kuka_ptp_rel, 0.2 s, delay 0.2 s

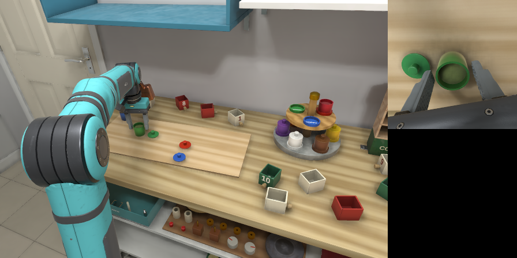R joints -7 8 96 0 75 10, 733 84 46, 1 0 -100, 6 100 0, 57. Camera -154 -244 641, 82 10 -57, 8 -100 -6

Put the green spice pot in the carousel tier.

PTP_REL {A1 -0.05, A2 0.03, A3 0.02, A4 -0.01, A5 0.03, A6 0.05}
GRIP(16.9)
